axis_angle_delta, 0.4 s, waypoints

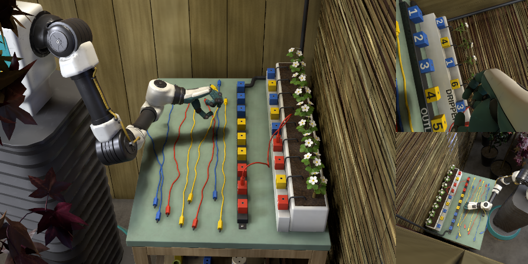R 316 -503 113, -7 -71 -70, 78 -48 41, 13, tips 17 27 106, 17 67 108, 7 44 74, -10 40 66, -21 39 59. Base. Camera -1042 -934 1242, 71 27 -65, 32 -95 -4

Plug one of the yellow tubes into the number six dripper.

position: 5.1 3.0 -1.4; rotation: 0.56 -0.68 -0.48 27.5; gripper: 1.4; thumb: 0.0 -0.1 0.0; index: 0.0 0.1 0.0; middle: 0.0 0.0 0.0; little: 0.0 0.0 0.0
base: 0.0 0.0 0.0
